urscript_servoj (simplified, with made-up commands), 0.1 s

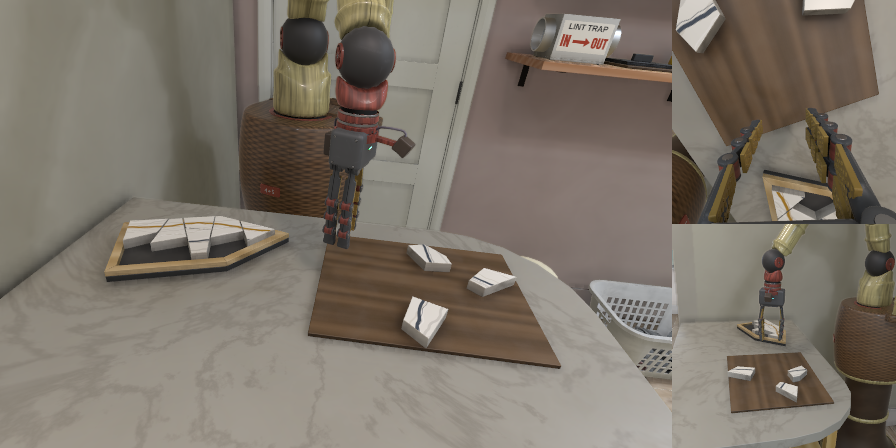R joints -36 18 32 94 -1 36 127, 477 324 103, 1 -1 -100, 100 0 1, 56. Torso joints 296. Base. Camera 1044 516 432, -82 -30 -48, -39 92 9
servoj([-0.6319, 0.3129, 0.5597, 1.6330, -0.0199, 0.6305, 2.2190])
rq_move(147)
set_torso([0.296])
set_base([0.000, 0.000, 0.0000])

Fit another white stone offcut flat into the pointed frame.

servoj([-0.7145, 0.3541, 0.5442, 1.5843, 0.0025, 0.6542, 2.1444])
